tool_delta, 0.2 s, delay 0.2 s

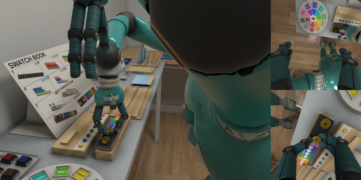R -77 361 592, 0 100 0, -96 0 -29, 15, tips 0 -17 145, 12 15 146, -12 16 146. L -71 85 384, 0 100 0, 10 0 99, 126, tips 0 75 145, 12 -74 147, -12 -74 147. Base. Camera 431, 0 36 93, 100 0 0

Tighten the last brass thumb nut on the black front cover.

R502501500500500610485t500507497i500496499m500493498 L500500500500500500500 B500500500
